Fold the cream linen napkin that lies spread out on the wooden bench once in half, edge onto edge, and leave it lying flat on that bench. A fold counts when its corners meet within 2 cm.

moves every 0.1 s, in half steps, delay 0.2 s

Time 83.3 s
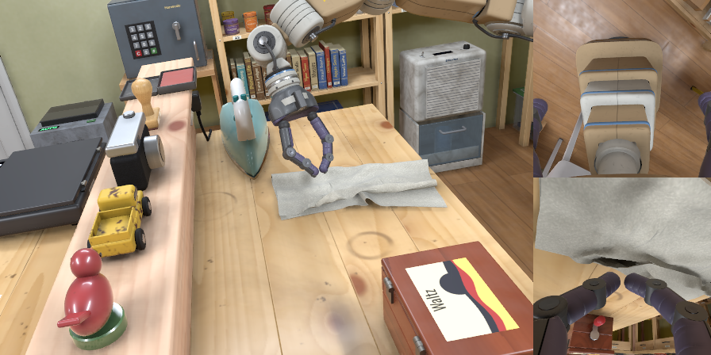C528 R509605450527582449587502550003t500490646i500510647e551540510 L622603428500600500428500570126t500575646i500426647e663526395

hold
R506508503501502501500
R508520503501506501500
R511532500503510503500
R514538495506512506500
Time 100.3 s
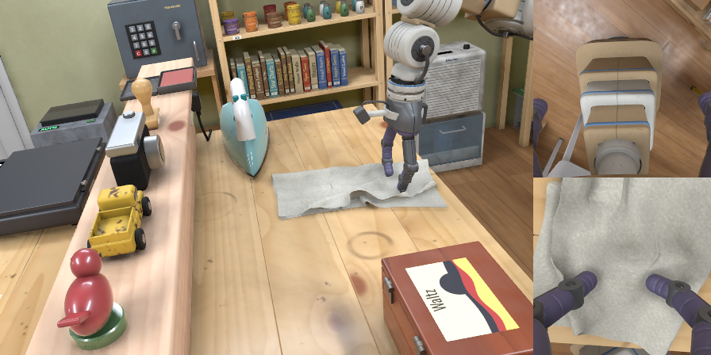C528 R544614451488599498483500599042t500470646i500529646e557529503 L622603428500600500428500570126t500575646i500426647e663526395

R501500501496500496500
Rt500499500
R504502502
Rt500502500i500499501
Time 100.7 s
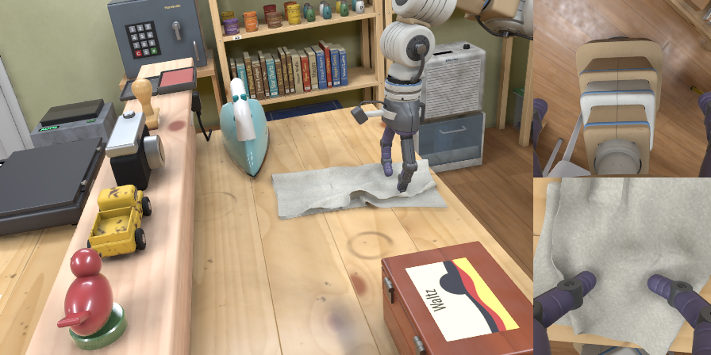C528 R543614451490599496483502599044t500469646i500530646e556530505 L622603428500600500428500570126t500575646i500426647e663526395

Rt500504499i500495500
R503500500t500501500i500500501
Rt500506499i500492499
Rt500500501i500500501
R504500499t500505499i500492499
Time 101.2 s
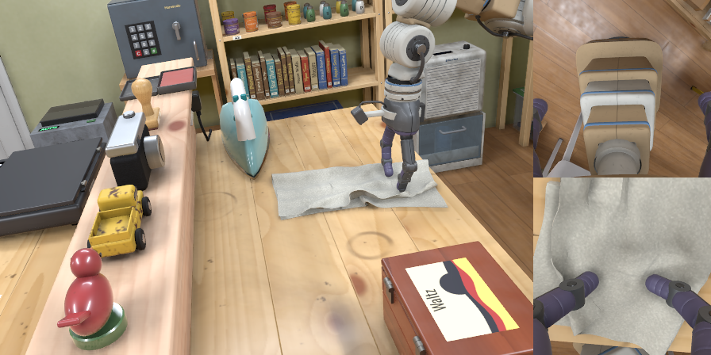C528 R543614451490599496483502599040t500471646i500528646e556530505 L622603428500600500428500570126t500575646i500426647e663526395

R504500496t500514496i500480494
R504500496t500525490i500466485
R504498496t500529487i500462479
R504496496t500492504i500512506
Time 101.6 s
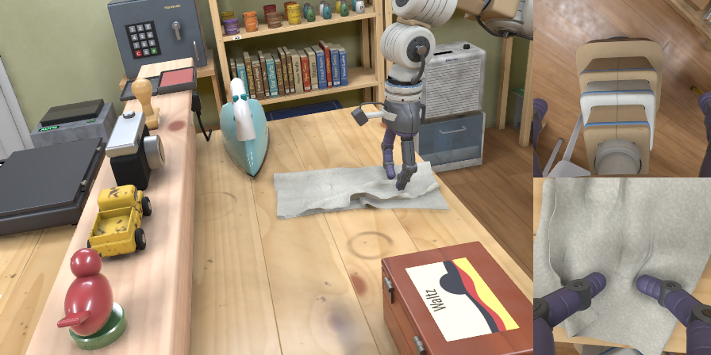C528 R544615450490599496483502599016t500482643i500514643e556530504 L622603428500600500428500570126t500575646i500426647e663526395

R504496496t500490506i500515509
R506496494t500492504i500510507e497510491
R506498494t500502500i500497500e495514491
R503498497t500503499i500496499e496510493
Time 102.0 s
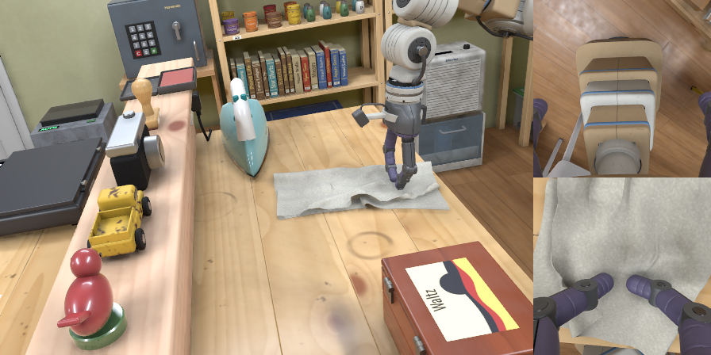C528 R544615449490599496483502599013t500483645i500513645e556530503 L622603428500600500428500570126t500575646i500426647e663526395

R501498499t500499501i500502501
Rt500495501i500508502
Rt500494502i500509503
Rt500494501i500510502
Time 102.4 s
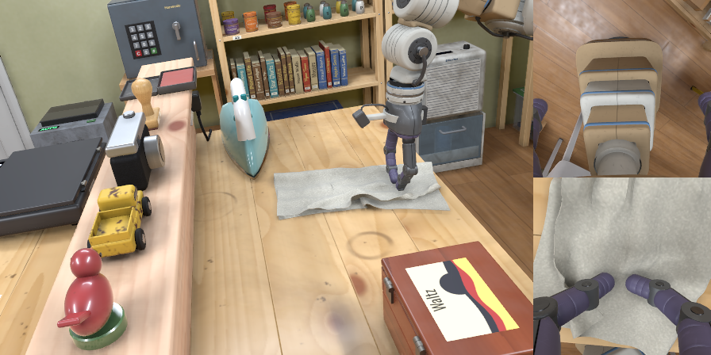C528 R544615448490599496483502599010t500485645i500511644e556532503 L622603428500600500428500570126t500575646i500426647e663525395

Rt500494501i500510502
R504500499t500492501i500513502
R503500497t500496501i500512502e497512491
R504500496t500495501i500515502e496514493
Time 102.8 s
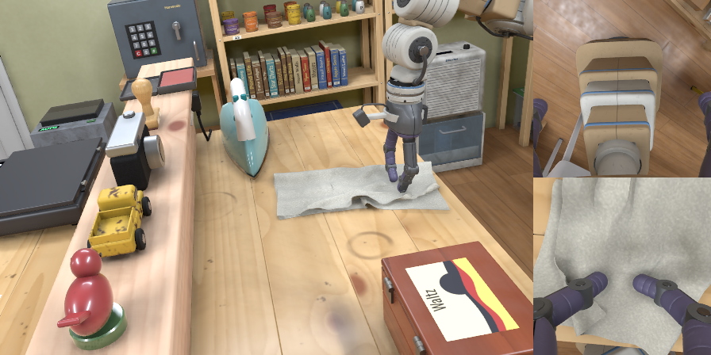C528 R544615448490599496483502599023t500478646i500518645e556532503 L622603428500600500428500570126t500575646i500426647e663525395

R503500497t500496500i500513501e496514493
R503500497t500492500i500516501e495516491
R504502496t500496500e495516491
R504502496t500496500i500513501e495518491
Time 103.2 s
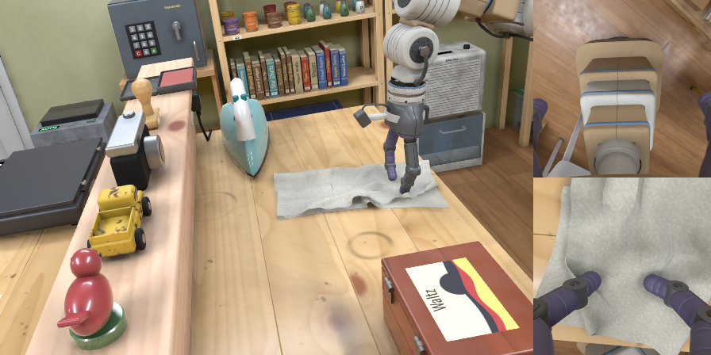C528 R544614447490599496483502599038t500473646i500528646e555533502 L622603428500600500428500570126t500575646i500426647e663526395

R503502497t500496500i500513501e496516493
Ri500512501e497512494
Rt500496500i500512501
R504494502
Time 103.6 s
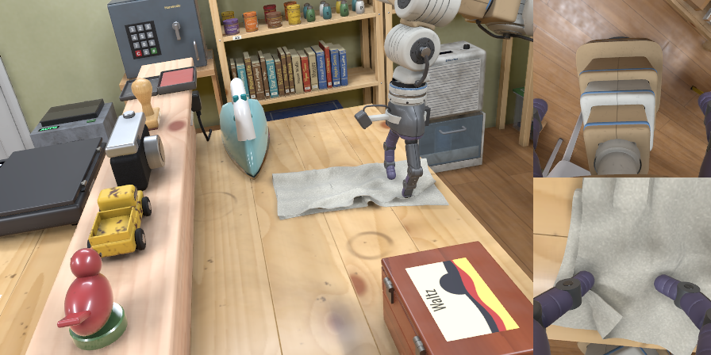C528 R544614446490599496483502599052t500468646i500536646e554536500 L622603428500600500428500570126t500575646i500426647e663526395

R504484502497500500500i500507501
R504474502492500500500t500504499i500497500e504480518
R504464502490498501500t500515497i500476497e506470527
R503462503490498501500t500499500i500500499e506474527
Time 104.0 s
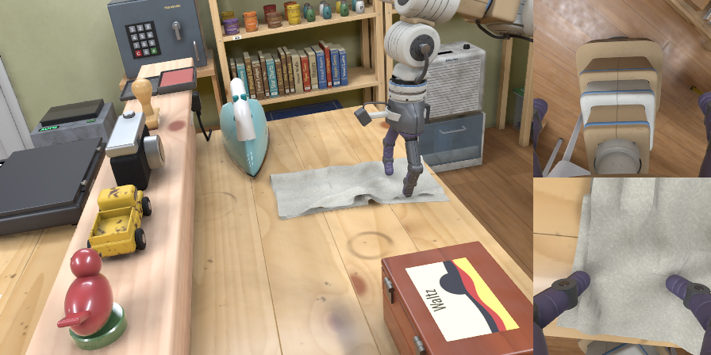C528 R544613446490599495483503599066t500464646i500546647e555536501 L622603428500600500428500570126t500575646i500426647e663526395

R504466502490500501500i500497500e505480523
R503478500
R503488500497500500500
R503496500
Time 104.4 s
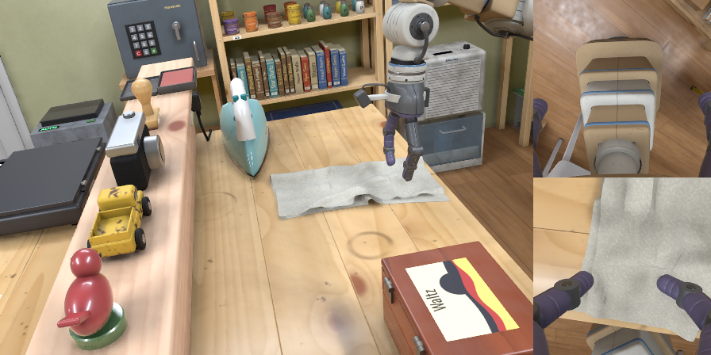C528 R544606446489599488483510598056t500466646i500538646e556530507 L622603428500600500428500570126t500575646i500426647e663526395

Ri500499500
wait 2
R508500506501502499500t500504500i500495500
R512502510504504496500e503494497
R515504516509508492500t500501500i500499500e507488490
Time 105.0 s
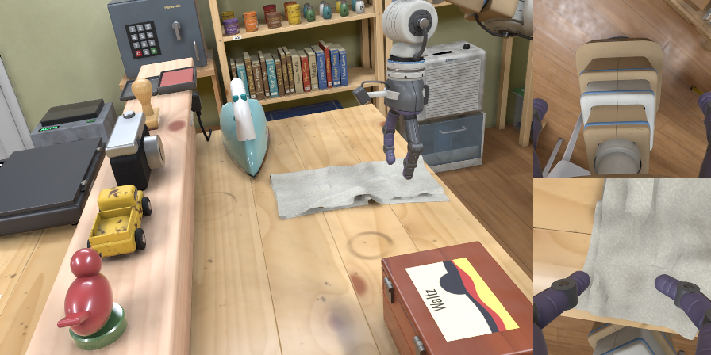C528 R544605446490599487482511598056t500464646i500536646e556529508 L622603428500600500428500570126t500575646i500426647e663526395

R518506519513510490500t500508498i500488498e512486483
R519510520514512489500t500501500i500499500e509494480
R518514519513510488500t500508499i500489498e500506480
R512518513509506492500t500498501i500504501
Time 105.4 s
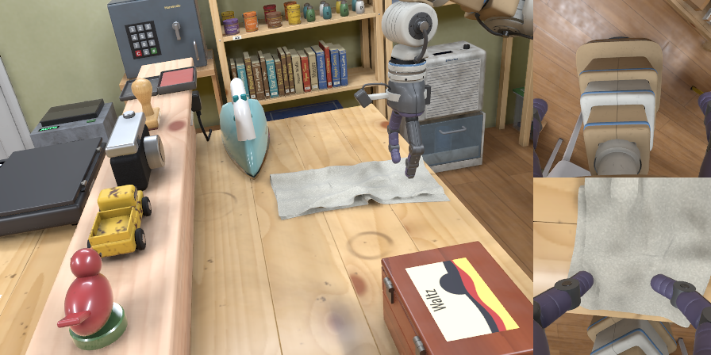C528 R547607449494600493488506599047t500468646i500531646e557527506 L622603428500600500428500570126t500575646i500426647e663526395

R507520507
R506520503
R504516502t500498500i500502500e500504494
R503510500
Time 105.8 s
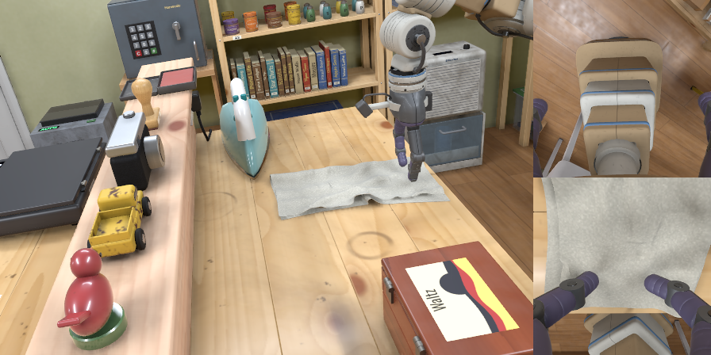C528 R549611452500600500493500600042t500470646i500529646e557528504 L622603428500600500428500570126t500575646i500426647e663526395

R503504500
R503502500
hold
hold
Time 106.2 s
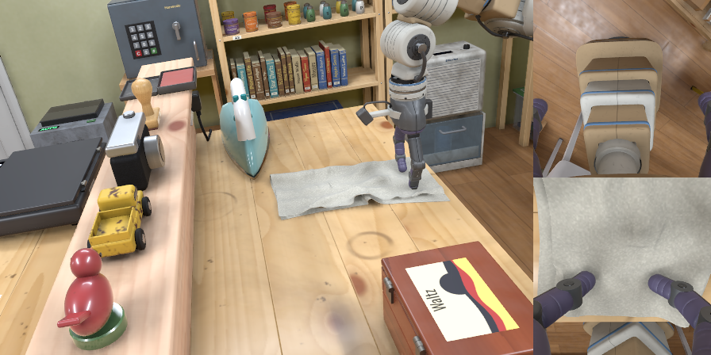C528 R549614452500600500493500600045t500469646i500531646e557529504 L622603428500600500428500570126t500575646i500426647e663526395

Rt500504499i500494499
Rt500514497i500480495
R504500502501500501500t500525492i500465487
Rt500531487i500459479
Rt500523490i500471485
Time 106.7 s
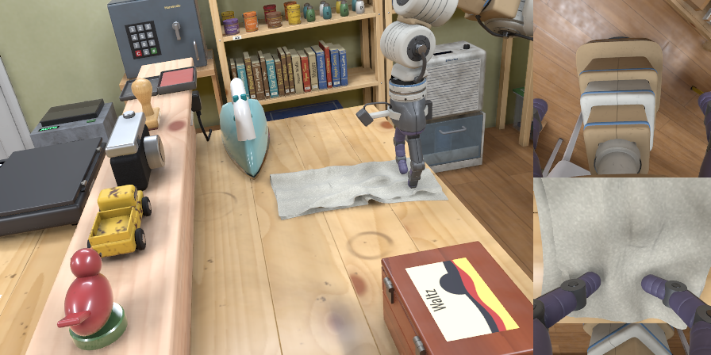C528 R549615452500600500493500600025t500477644i500519644e557529504 L622603428500600500428500570126t500575646i500426647e663526395

Rt500486507i500521510
hold
hold
Rt500492502
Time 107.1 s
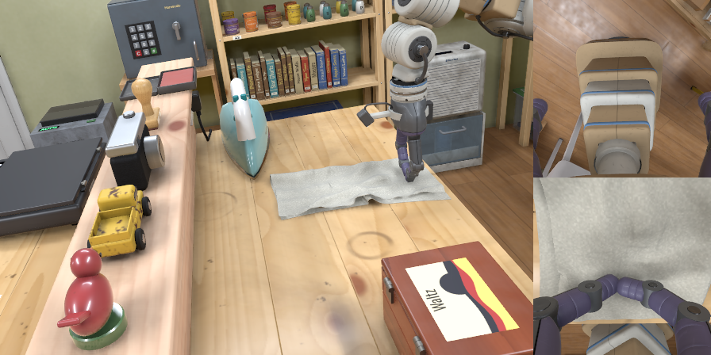C528 R550615452499600501493499600005t500486643i500507641e557529504 L622603428500600500428500570126t500575646i500426647e663526395

Rt500494501
Rt500494501i500504501
Rt500494501
Rt500494501i500504501
Ri500505501
hold
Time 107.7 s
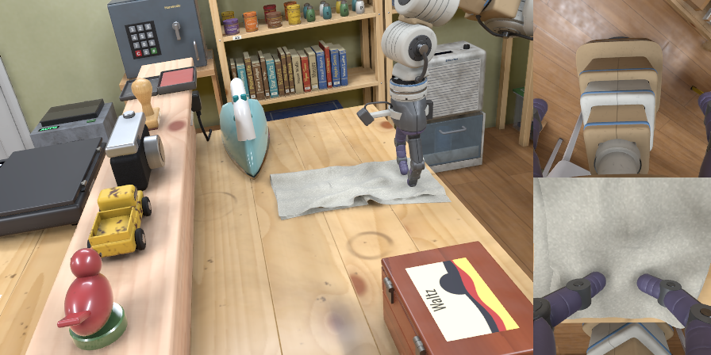C528 R550615452499600500493499600027t500477645i500521646e557529504 L622603428500600500428500570126t500575646i500426647e663526395

Rt500496502i500505501
hold
R503502500
Ri500504501
Rt500500501i500501501
Rt500508500i500491500
R504502502t500514495i500480493
R503502503t500526488i500463482
Rt500530484i500459474
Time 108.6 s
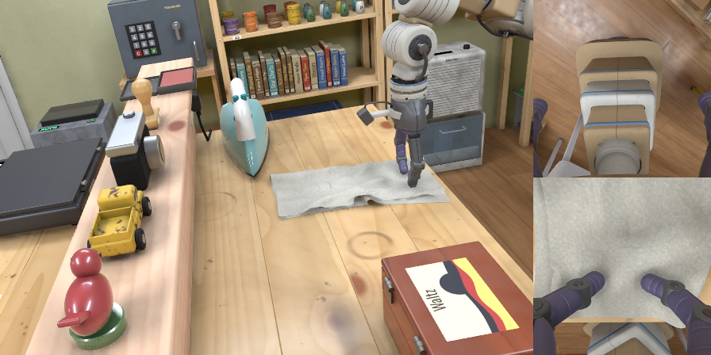C528 R550614452499600500493500600029t500478646i500523647e557529504 L622603428500600500428500570126t500575646i500426647e663526395

Rt500522488i500471481
R504498499
R504500499i500469481
R503502500i500470481
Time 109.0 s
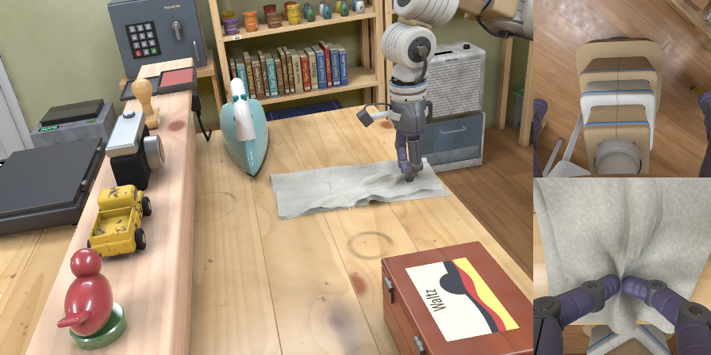C528 R549615452500600501493499600000t500491642i500507641e557529504 L622603428500600500428500570126t500575646i500426647e663526395

Rt500521489i500471482
R503502500t500520490i500472483
Rt500519490i500473484
Rt500518491i500474485
R503504503t500517491i500475486
Rt500515493i500477488
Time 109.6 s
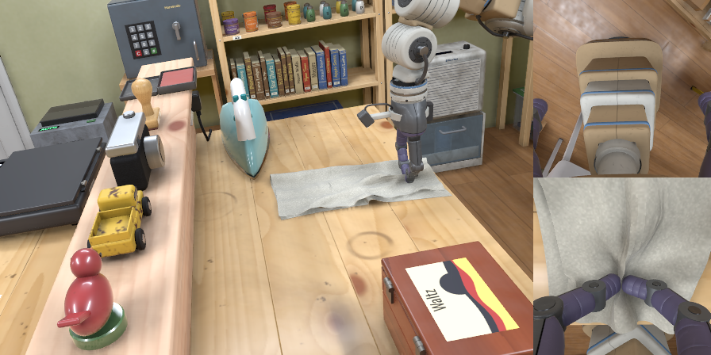C528 R550615452499600500493500600000t500492643i500507642e557529503 L622603428500600500428500570126t500575646i500426647e663526395

Ri500478489
R503502500t500512495i500482492
R503500500t500503499i500494498
R503498503t500494502i500506503
R503498506t500491503i500509504
R501498507t500490503i500512504
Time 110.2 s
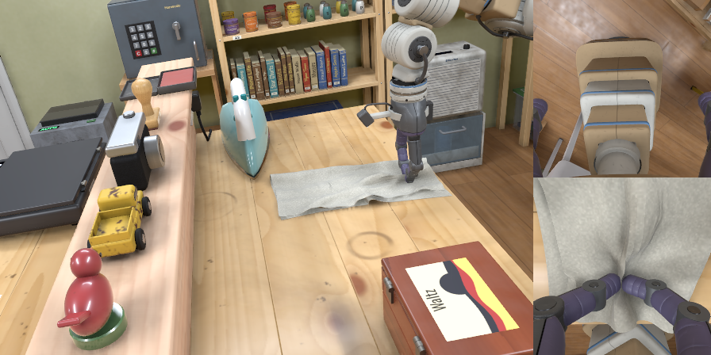C528 R550615452499600500493500600000t500491643i500507643e557529504 L622603428500600500428500570126t500575646i500426647e663526395

R503498509t500490503
R503500511t500489502i500510502
R502500514t500491502i500509502
R502502514t500490501i500511501
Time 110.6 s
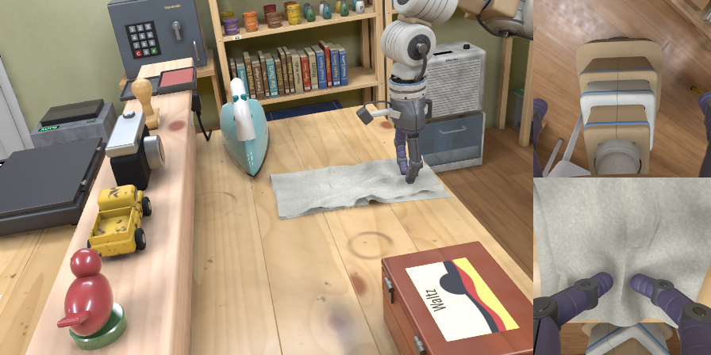C528 R550615454499600500493500600016t500483645i500515646e557529505 L622603428500600500428500570126t500575646i500426647e663526395

R501502513t500491501i500510501
R501502513t500491501i500511501
R502502514t500491501i500512501
R502502514i500511500
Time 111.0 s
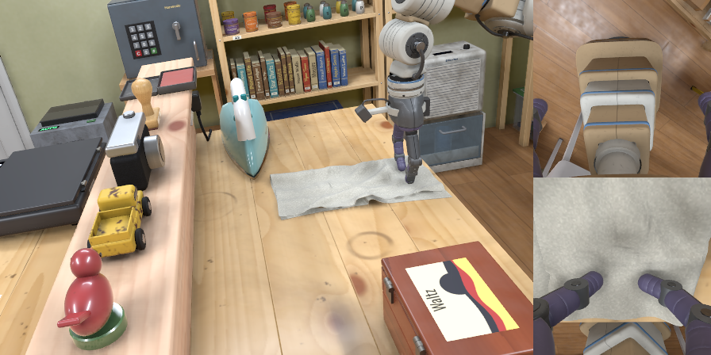C528 R549614456499600500493500600032t500474646i500522646e556529507 L622603428500600500428500570126t500575646i500426647e663526395

R501502513t500493500i500512500
R501502510
R503502509t500502499i500498499e503496500
R503496506t500512498i500484497
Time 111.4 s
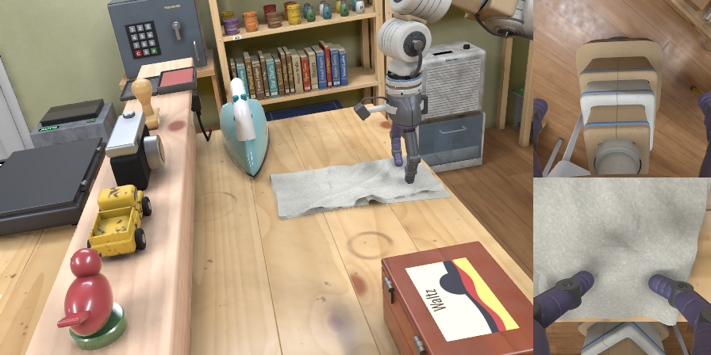C528 R549614458499600500493500600049t500467646i500532646e556529510 L622603428500600500428500570126t500575646i500426647e663526395

R504486504t500519496i500475494
R503472500t500513497i500482496
R503462494t500501500i500499500
R505462487t500485503i500520505
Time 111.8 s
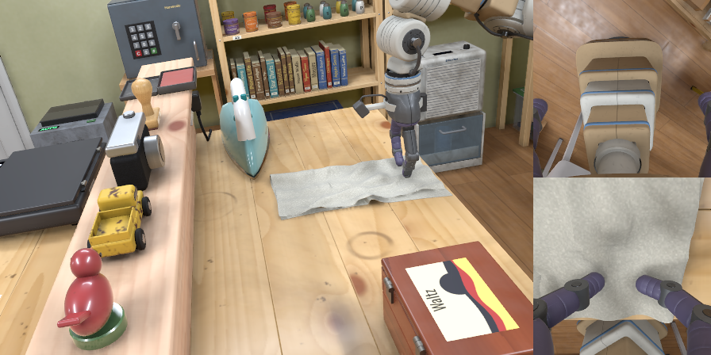C528 R549614459499600500493499600026t500477644i500519644e557527511 L622603428500600500428500570126t500575646i500426647e663526395

R505466482t500483503i500523505
R505476485
hold
hold
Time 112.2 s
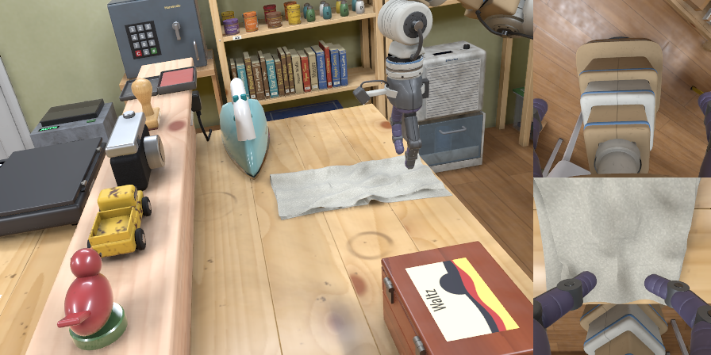C528 R549606456499600501493499600046t500467646i500530646e559524509 L622603428500600500428500570126t500575646i500426647e663526395

hold
R510500499t500498500i500502500
R516506496t500487500i500513500
R520514495t500487500
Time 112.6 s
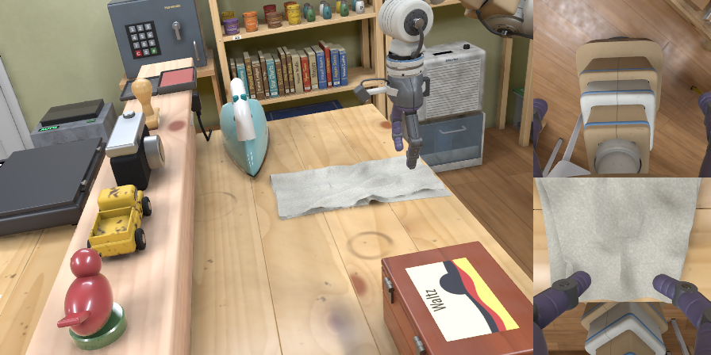C528 R549606456499600501493499600053t500465646i500535647e560523508 L622603428500600500428500570126t500575646i500426647e663526395

R521518493499500499500
R516520496
R509520497
R504518502
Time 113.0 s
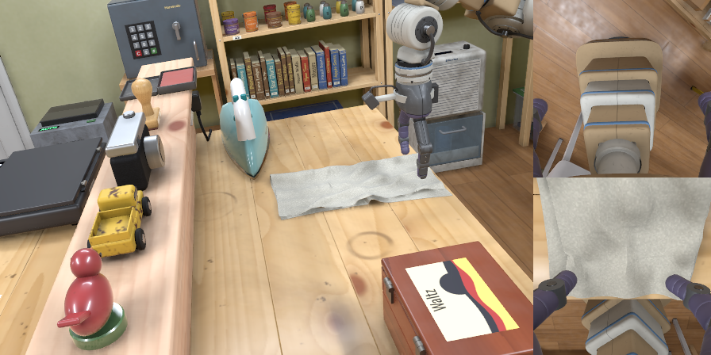C528 R553609455500600500493500600078t500452646i500547647e559524507 L622603428500600500428500570126t500575646i500426647e663526395

R504516502
R503512500
R503508500
hold
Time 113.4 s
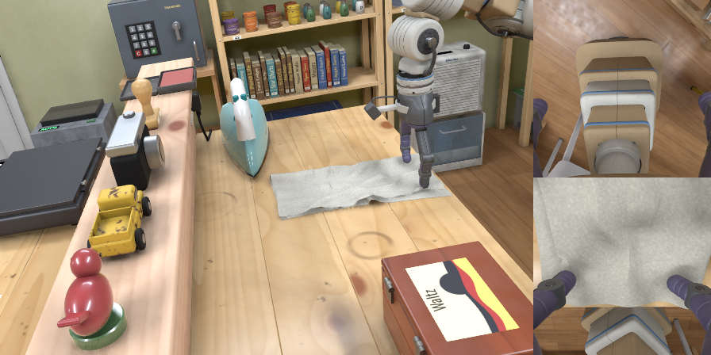C528 R553614455500600500493500600079t500452646i500547647e558526506 L622603428500600500428500570126t500575646i500426647e663526395

R503500500
hold
hold
R503500500t500502500i500499500
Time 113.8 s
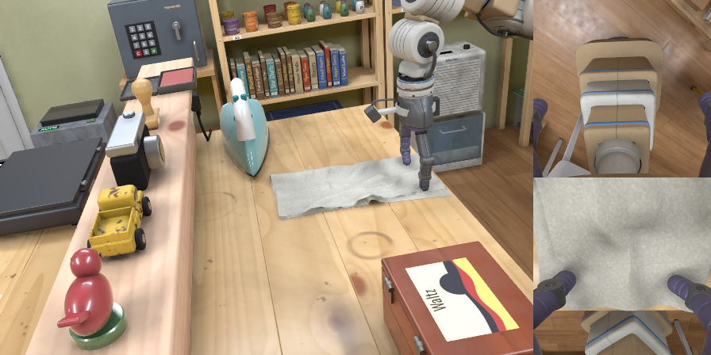C528 R553615455500600500493500600080t500452646i500548647e558527506 L622603428500600500428500570126t500575646i500426647e663526395

R503500497t500509500i500488500
Rt500521498i500470496
R504500496t500532493i500454488
R503500494t500533490i500456484
R503498494t500523493i500474490
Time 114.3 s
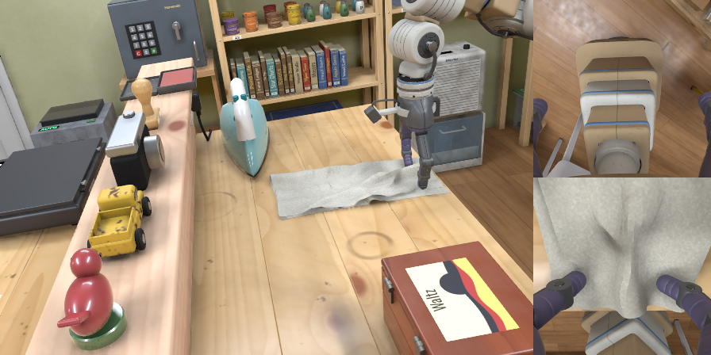C528 R553615454500600500493500600048t500466645i500530645e558527506 L622603428500600500428500570126t500575646i500426647e663526395

R504496496t500509500i500494501e496508493
R504496496t500501503i500504506e494510494
Rt500499503i500506506
Rt500499502
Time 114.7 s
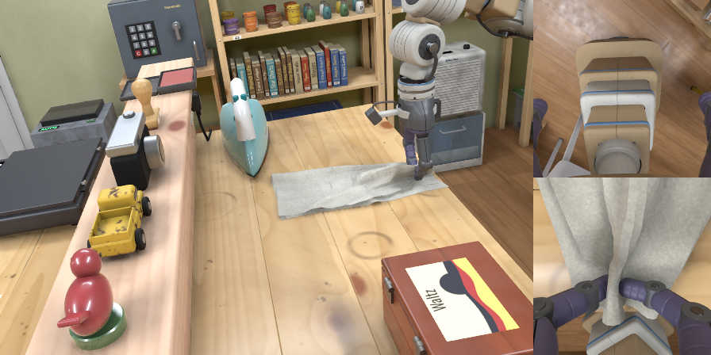C528 R553615453500600500493500600000t500488641i500504638e558528505 L622603428500600500428500570126t500575646i500426647e663526395

Rt500499502i500504503
Rt500499502i500504502
hold
Ri500503501
Rt500498501i500502501
